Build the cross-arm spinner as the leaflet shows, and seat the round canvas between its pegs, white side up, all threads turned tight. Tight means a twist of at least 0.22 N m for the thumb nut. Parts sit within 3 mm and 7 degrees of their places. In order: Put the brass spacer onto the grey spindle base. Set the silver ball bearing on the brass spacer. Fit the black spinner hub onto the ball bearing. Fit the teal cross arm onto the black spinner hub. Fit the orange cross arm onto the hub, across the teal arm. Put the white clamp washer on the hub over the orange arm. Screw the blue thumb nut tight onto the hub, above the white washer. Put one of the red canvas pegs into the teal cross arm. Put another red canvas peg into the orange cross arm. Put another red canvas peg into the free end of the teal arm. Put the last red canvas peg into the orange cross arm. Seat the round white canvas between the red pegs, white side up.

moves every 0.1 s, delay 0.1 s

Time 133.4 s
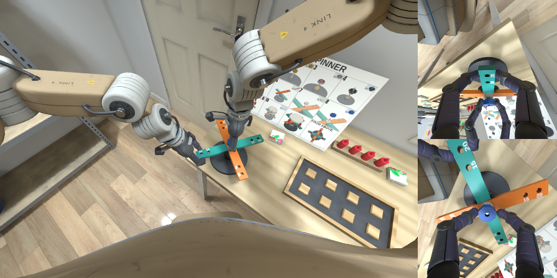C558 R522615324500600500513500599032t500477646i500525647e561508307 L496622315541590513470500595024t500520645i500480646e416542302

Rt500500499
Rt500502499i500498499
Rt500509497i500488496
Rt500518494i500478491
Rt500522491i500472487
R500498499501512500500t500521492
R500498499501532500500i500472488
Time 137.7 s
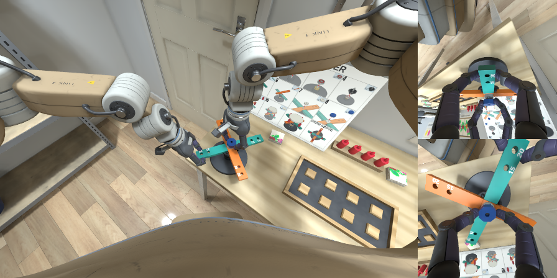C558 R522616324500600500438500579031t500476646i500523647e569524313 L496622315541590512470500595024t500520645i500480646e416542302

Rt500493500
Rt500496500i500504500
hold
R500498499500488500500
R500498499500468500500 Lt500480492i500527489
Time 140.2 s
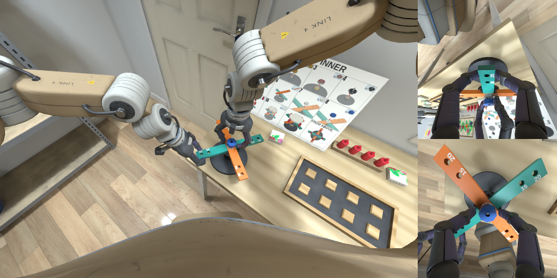C558 R522615324500600500597500477042t500470646i500529647e563510309 L496622315541590512470500595024t500520645i500479647e416542302

R501499499500443500500e500502501
R500498499501444500500
R500499498500445500500e500502501
R500499499500444500500
R500499499500444500500
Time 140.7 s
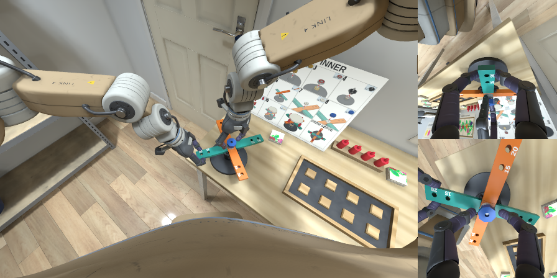C558 R522616324500600500566500575042t500470646i500529647e563510309 L496622315541590512470500595024t500520645i500479647e416542302

R501498499500444500500
R501499498500456500500
R500499499500477500500
R500499499500493500500
hold
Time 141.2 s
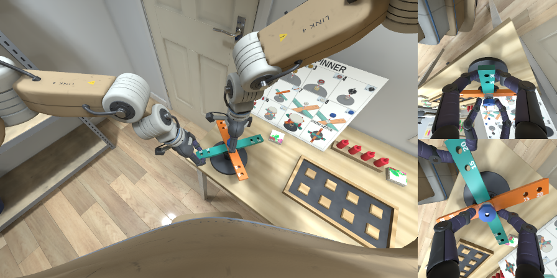C558 R522616324500600500512500599042t500470646i500529647e560507307 L496622315541590512470500595024t500520645i500479647e416542302

hold
Rt500505500i500495500
hold
Rt500505500i500495500
Rt500505500i500495500
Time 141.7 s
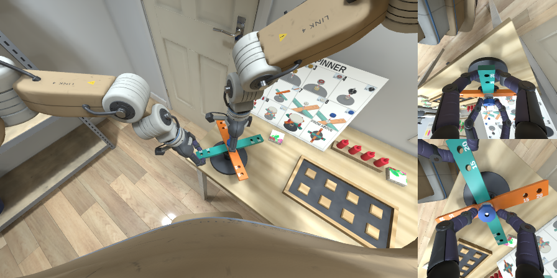C558 R522616324500600500512500599032t500475646i500524647e560507307 L496622315541590512470500595024t500520645i500479647e416542302

Rt500505500i500495500
Rt500501500i500495500
Rt500502499i500498499
Rt500509497i500488496
Rt500517494i500478491
Rt500522491i500472487
R501498498500512500500i500473488
R500498499500533500500i500472488
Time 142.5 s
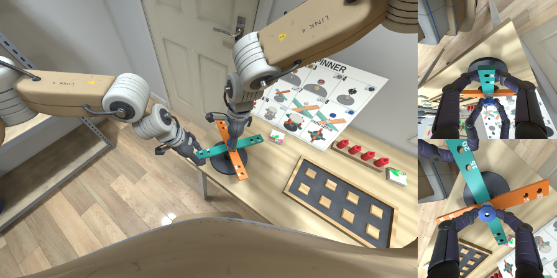C558 R522616324500600500513500599025t500479646i500520646e561508307 L496622315541590512470500595024t500520645i500479647e416542302

R500498499500549500500t500520492
R500498499500555500500
R500498499501555500500
R500498499501555500500
R500498499500556500500
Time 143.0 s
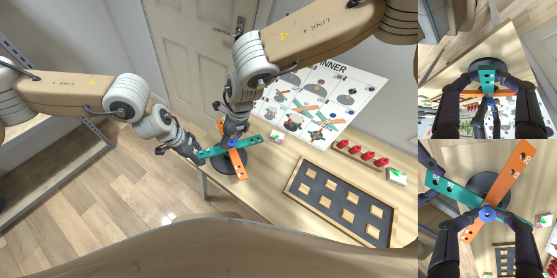C558 R522616324500600500588499547025t500479646i500521646e564513310 L496622315541590512470500595024t500520645i500479647e416542301

R500498499500556501500
R500498499500555500500
R500499498500557500500
R500498499500556500500
R500498499501555500500 Lt500481492i500529488
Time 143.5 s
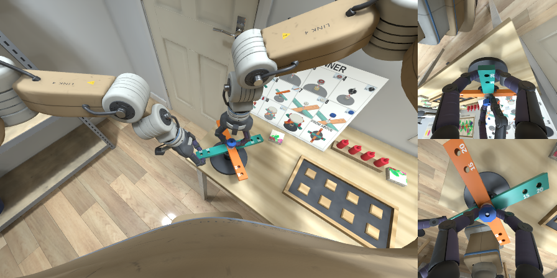C558 R522616324500600500592500461025t500479646i500521646e568519312 L496622315541590512470500595024t500520645i500479647e416542301

R500499499501556500500
R500498499500556500500e501508501
R500498499500556500500
R500498499500555500500e499501500
R500498499501555500500
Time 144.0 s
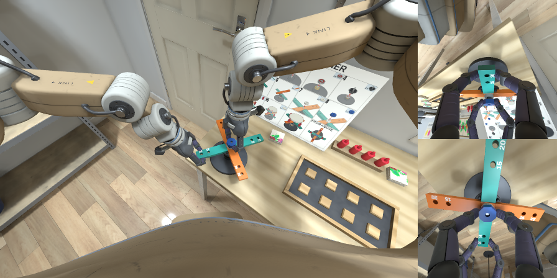C558 R522615324500600500509500400025t500479646i500521646e569523312 L496621315541590512470500595024t500520645i500479647e416541301

R500498499501555500500e499498500
R500499499500556500500
R500498499500556500500e499499500
R500499499500556500500e499500500
R500498499501556500500e500499500
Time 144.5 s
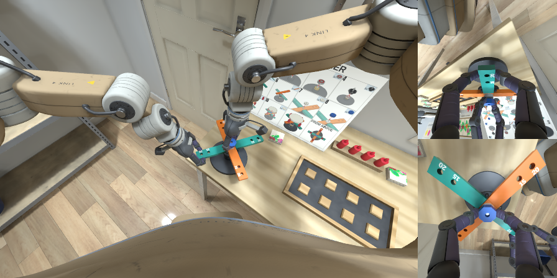C558 R522616324500600500430500429025t500479646i500521646e569523312 L496622315541590512470500595024t500520645i500479647e416542301

R500498499501557500500e499500500
R500499499500555500500
R500499499500555501500e500500500
R500499499500556501500
R500498499500555500500e497496499
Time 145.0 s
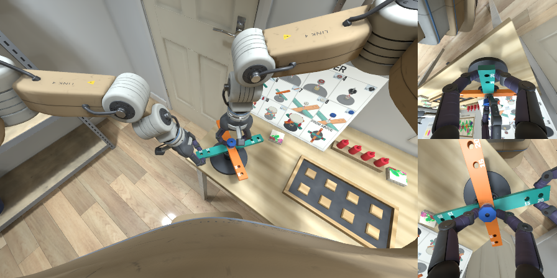C558 R522616324500600500402500519025t500479646i500521646e569523312 L496622315541590512470500595024t500520645i500479647e416542301

R500499499500556500500
R500498499501543500500
R501498499500523500500
hold
R500498499500501500500
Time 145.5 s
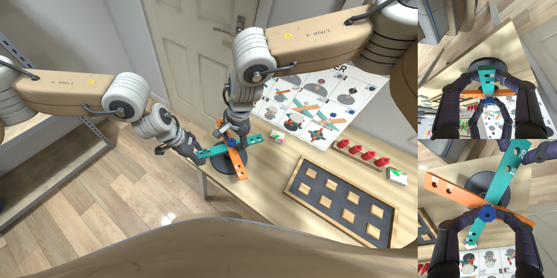C558 R522616324500600500437500578025t500479646i500521646e569524312 L496621315541590512470500595024t500520645i500479647e416541302

hold
hold
Rt500510497i500485495
Rt500499500i500499500
Rt500498500i500502500
Rt500496500i500504500
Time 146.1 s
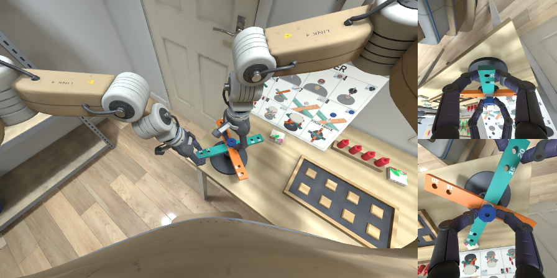C558 R522616324500600500437500578028t500477646i500521647e569524312 L496621315541590512470500595024t500520645i500479647e416541302

Rt500495500i500507500
Rt500494500
Rt500497500
hold
R501499499500488500500
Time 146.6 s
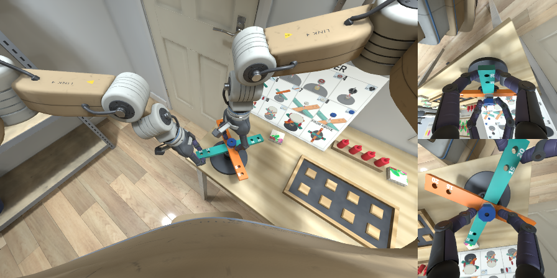C558 R522615324500600500437500578041t500471646i500528647e569524312 L496621315541590512470500595024t500520645i500479647e416541302

R501499499500467500500e497493499
R500499498500451500500
R500499498500445500500
R500499498500444500500
R500499499500444500500e494487497
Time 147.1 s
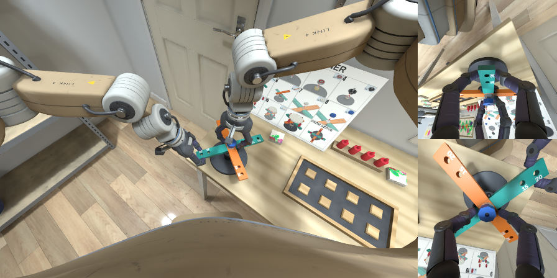C558 R522616324500600500402500521041t500471646i500529647e568520312 L496622315541590512470500595024t500520645i500479647e416542302

R500499499500444500500
R501498499500444500500
R500498499500445500500
R500498499500444500500
R500499498500445500500e492489496
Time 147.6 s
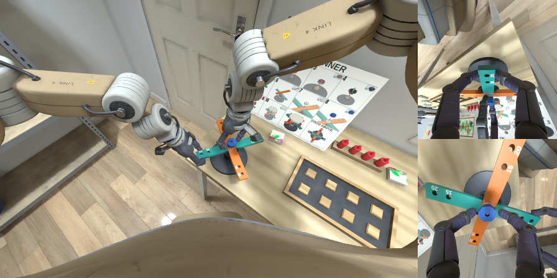C558 R522616324500600500429500430041t500471646i500529647e565514310 L496622315541590512470500595024t500520645i500479647e416542302

R501499498500445500500
R501499499501445500500e495495498
R501498499501445500500
R500499499500444500500e499501500
R500499499500444500500
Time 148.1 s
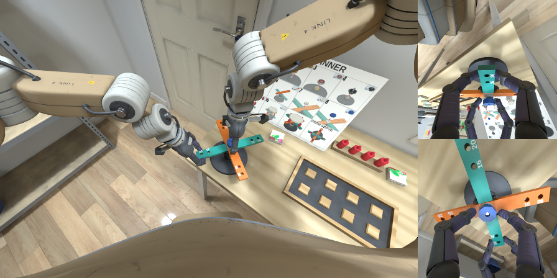C558 R522616324500600500518500402041t500471646i500529647e563511309 L496622315541590512470500595024t500520645i500479647e416542302

R500499499500444500500e500503501
R501498499500445500500e499503501
R500498499500444500500e500503501
R501499499500444500500
R500499499501445500500e500503501
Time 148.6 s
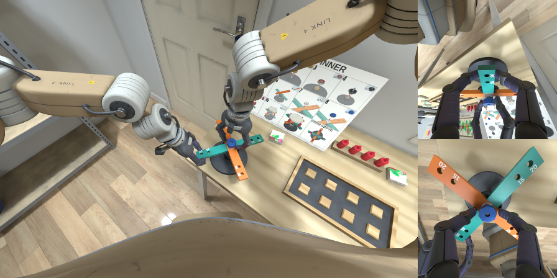C558 R522616324500600500592500461041t500471646i500529647e563511309 L496622315541590512470500595024t500520645i500479647e416542302

R501499499501445500500
R501499498500445500500e500503501
R500498498500443499500e498501500
R500498499500444500500e500503501
R500499499500444500500
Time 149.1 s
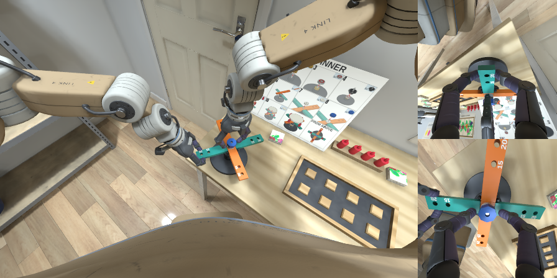C558 R522616324500600500584499554041t500471646i500529647e563511309 L496622315541590512470500595024t500520645i500479647e416542301

R501499499500444500500
R501499499500444500500
R500498499500456500500
R500498499500477500500
hold
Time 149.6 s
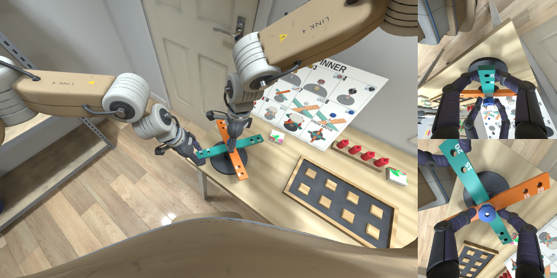C558 R522616324500600500511500599041t500471646i500529647e561508307 L496622315541590512470500595024t500520645i500479647e416542302

hold
R501499499500500500500t500505500i500495500
hold
Rt500505500i500495500
R500499498t500505500i500495500
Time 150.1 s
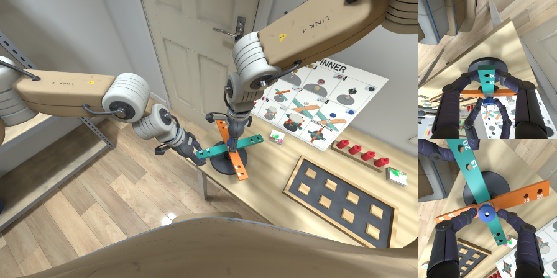C558 R522616324500600500510500599032t500475646i500524647e561508307 L496622315541590512470500595024t500520645i500479647e416542302

Rt500505500i500495500
Rt500500499i500495500
Rt500505498i500493498
Rt500514495i500480492
Rt500523491i500469485
Rt500524490i500467484
R500498499500503500500t500524490i500467484
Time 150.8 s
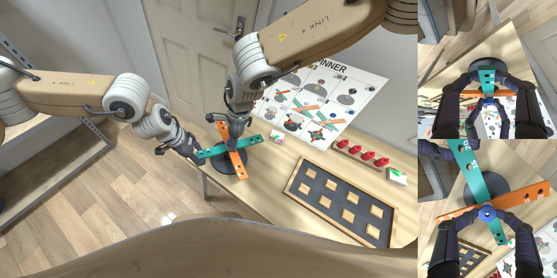C558 R522616324500600500510500599025t500479646i500521646e561508307 L496622315541590512470500595024t500520645i500479647e416542301

R500498499500516500500
R500498499500531500500
R500498499501540500500i500466483
R501499499501542500500
R501499499500541500500
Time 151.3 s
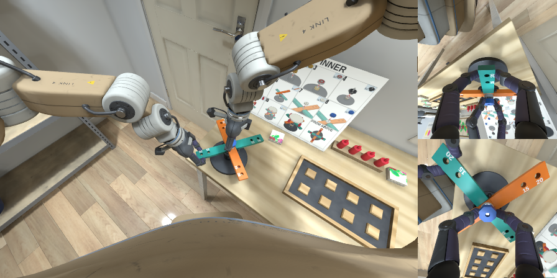C558 R522616324500600500552500585025t500479646i500521646e563511309 L496622315541590512470500595024t500520645i500479647e416542301

R500498499500540500500
R500498499500540500500
R500499499501538500500
R500499499500537500500
R500498499500537500500
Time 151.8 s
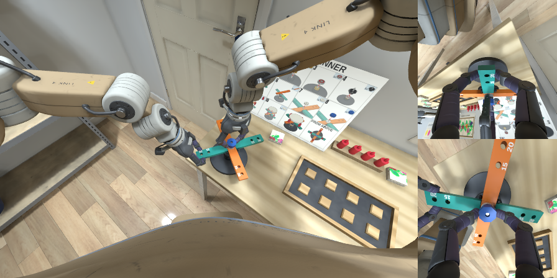C558 R522616324500600500594500533025t500479646i500521646e565515310 L496622315541590512470500595024t500520645i500479647e416542301

R501499499500537500500e502504501
R501499499501536500500
R501498499501536500500
R500499499500536500500
R500499499500536500500
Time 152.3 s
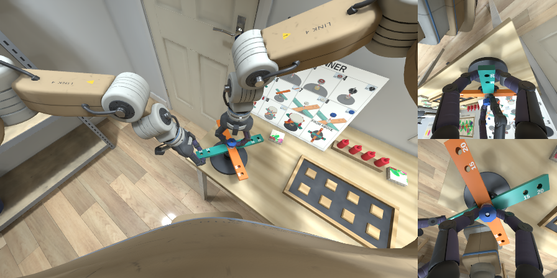C558 R522616324500600500593500464025t500479646i500521646e567517311 L496621315541590512470500595024t500520645i500479647e416542302

R500499499500537500500
R500499499500537500500
R500499499500537500500
R500499499500536500500
R500499498500536500500
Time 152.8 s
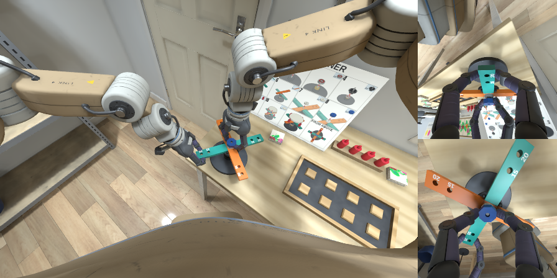C558 R522616324500600500558500418025t500479646i500521646e568521312 L496621315541590512470500595024t500520645i500479647e416542302

R500499498501536500500
R500499499501536500500e501504501
R500499499500537500500e499498500
R500499499500536500500
R500499499500536500500
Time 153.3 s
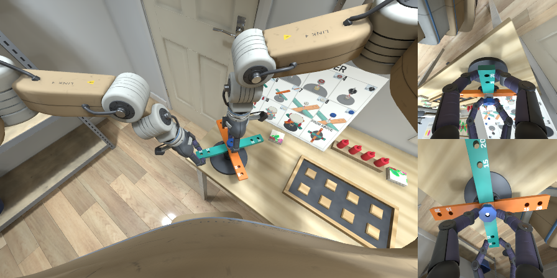C558 R522616324500600500497500400025t500479646i500521646e569523312 L496622315541590512470500595024t500520645i500479647e416542302

R500499499500536500500e499500500
R500499499500536501500
R500499499501536500500e499499500
R500499499500536500500
R500499499500536500500e499499500
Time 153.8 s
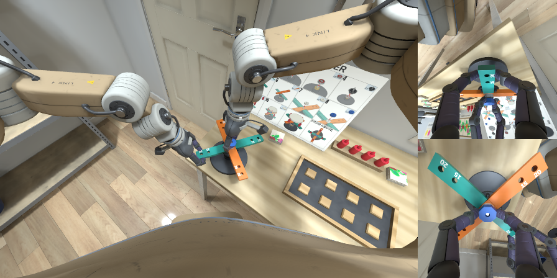C558 R522616324500600500438501421025t500479646i500521646e569524312 L496622315541590512470500595024t500520645i500479647e416542302

R500499499500536500500
R500499499500536500500
R500499499500536500500e499500500
R500499499501534500500e497495499
R500499499501527500500
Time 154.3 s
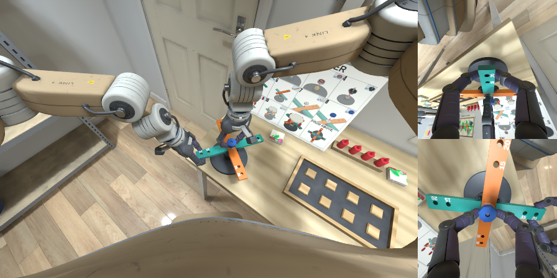C558 R522616324500600500404500473025t500479646i500521646e569523312 L496622315541590512470500595024t500520645i500479647e416542301

R500498499500491500500e499502500
hold
hold
hold
hold
